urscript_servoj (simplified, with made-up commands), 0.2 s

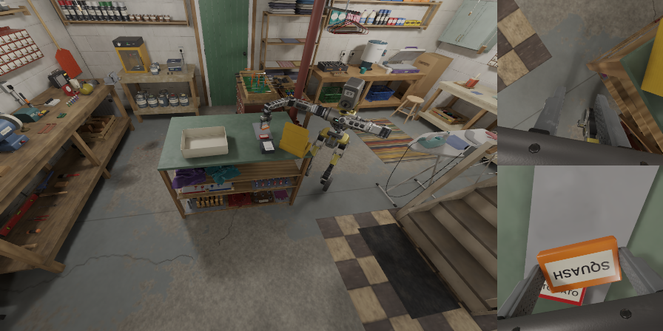R joints 120 68 -121 57 -82 91 -86, 448 -589 941, 4 -5 -100, -95 30 -5, 89. L joints 117 24 -91 112 -79 89 -92, 383 38 1003, 26 0 -97, -1 -100 0, 36. Torso joints 318. Base. Camera 1769 155 1925, -57 -40 -72, -60 80 3
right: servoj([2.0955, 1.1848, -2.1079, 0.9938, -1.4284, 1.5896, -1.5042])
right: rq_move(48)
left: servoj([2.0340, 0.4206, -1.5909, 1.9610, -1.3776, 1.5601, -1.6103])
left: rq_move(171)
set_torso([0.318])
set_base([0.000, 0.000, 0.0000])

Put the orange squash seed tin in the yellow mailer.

right: servoj([2.2337, 1.2943, -2.1332, 1.3330, -1.5731, 1.5807, -1.3122])
right: rq_move(63)
left: servoj([2.0497, 0.4199, -1.6061, 1.9602, -1.3678, 1.5466, -1.6135])
set_base([0.000, 0.000, 0.0001])
